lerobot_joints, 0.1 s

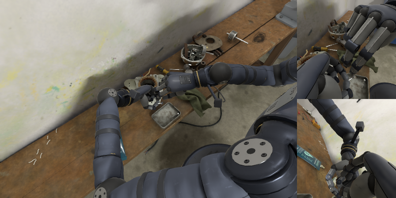R joints 19 17 -55 121 10 -47 8, 422 114 145, 42 39 -82, 40 73 55, 18, tips 15 30 124, 24 63 126, 7 63 125, -10 40 66, -22 39 59. L joints 42 45 -56 89 112 -70 -25, 431 124 87, -58 -33 -74, -47 88 -3, 0, tips 18 -40 106, 19 -53 108, 6 -45 65, -11 -42 57, -22 -41 52. Torso joints 628. Base. Camera 137 405 783, 41 -33 -85, -66 -75 -3
{"right_j1.pos": 19.4, "right_j2.pos": 16.8, "right_j3.pos": -55.4, "right_j4.pos": 121.3, "right_j5.pos": 10.3, "right_j6.pos": -47.0, "right_j7.pos": 8.3, "right_grip.pos": 18, "right_thumb_x.pos": 15.3, "right_thumb_y.pos": 30.2, "right_thumb_z.pos": 124.1, "right_index_x.pos": 23.5, "right_index_y.pos": 62.9, "right_index_z.pos": 125.7, "right_middle_x.pos": 6.6, "right_middle_y.pos": 62.9, "right_middle_z.pos": 125.2, "right_ring_x.pos": -9.6, "right_ring_y.pos": 39.9, "right_ring_z.pos": 66.2, "right_little_x.pos": -21.6, "right_little_y.pos": 39.4, "right_little_z.pos": 59.3, "left_j1.pos": 41.7, "left_j2.pos": 45.0, "left_j3.pos": -55.7, "left_j4.pos": 88.7, "left_j5.pos": 111.9, "left_j6.pos": -69.9, "left_j7.pos": -25.5, "left_grip.pos": 0, "left_thumb_x.pos": 17.9, "left_thumb_y.pos": -39.5, "left_thumb_z.pos": 105.9, "left_index_x.pos": 18.9, "left_index_y.pos": -53.2, "left_index_z.pos": 107.8, "left_middle_x.pos": 6.5, "left_middle_y.pos": -44.8, "left_middle_z.pos": 64.8, "left_ring_x.pos": -10.5, "left_ring_y.pos": -42.1, "left_ring_z.pos": 57.4, "left_little_x.pos": -21.8, "left_little_y.pos": -41.1, "left_little_z.pos": 52.5, "t1.pos": 627.9, "forward.pos": 0.0, "left.pos": 0.0, "turn_left.pos": 0.0}

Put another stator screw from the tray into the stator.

{"right_j1.pos": 19.4, "right_j2.pos": 16.8, "right_j3.pos": -55.4, "right_j4.pos": 121.2, "right_j5.pos": 10.2, "right_j6.pos": -46.8, "right_j7.pos": 8.3, "right_grip.pos": 18, "right_thumb_x.pos": 15.4, "right_thumb_y.pos": 30.5, "right_thumb_z.pos": 124.1, "right_index_x.pos": 23.5, "right_index_y.pos": 62.4, "right_index_z.pos": 125.7, "right_middle_x.pos": 6.6, "right_middle_y.pos": 62.5, "right_middle_z.pos": 125.1, "right_ring_x.pos": -9.7, "right_ring_y.pos": 40.0, "right_ring_z.pos": 66.6, "right_little_x.pos": -21.5, "right_little_y.pos": 39.4, "right_little_z.pos": 59.4, "left_j1.pos": 40.8, "left_j2.pos": 46.2, "left_j3.pos": -55.0, "left_j4.pos": 88.7, "left_j5.pos": 113.8, "left_j6.pos": -68.1, "left_j7.pos": -18.0, "left_grip.pos": 0, "left_thumb_x.pos": 18.6, "left_thumb_y.pos": -43.2, "left_thumb_z.pos": 104.0, "left_index_x.pos": 19.2, "left_index_y.pos": -50.3, "left_index_z.pos": 106.2, "left_middle_x.pos": 6.5, "left_middle_y.pos": -44.8, "left_middle_z.pos": 64.7, "left_ring_x.pos": -10.7, "left_ring_y.pos": -42.3, "left_ring_z.pos": 57.1, "left_little_x.pos": -21.2, "left_little_y.pos": -40.2, "left_little_z.pos": 53.1, "t1.pos": 628.0, "forward.pos": 0.0, "left.pos": 0.1, "turn_left.pos": 0.0}
